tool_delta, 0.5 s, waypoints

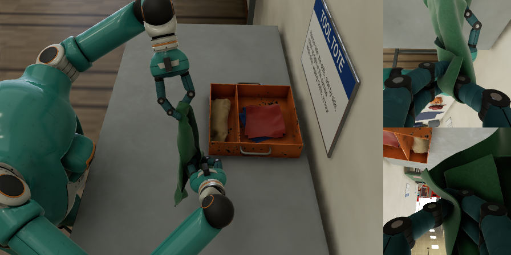R 28 784 648, -11 39 92, -97 16 -18, 0, tips 0 -2 145, 12 2 147, -12 2 146. L -30 611 654, 20 84 -51, 98 -17 9, 0, tips 0 2 145, 12 -4 147, -12 -4 147. Base. Camera 1022, 0 71 70, 100 0 0

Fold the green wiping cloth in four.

R505513458504521513500t500529480i500475485m500477486 L529493503503509502501t500472480i500525484m500525484 B500500500
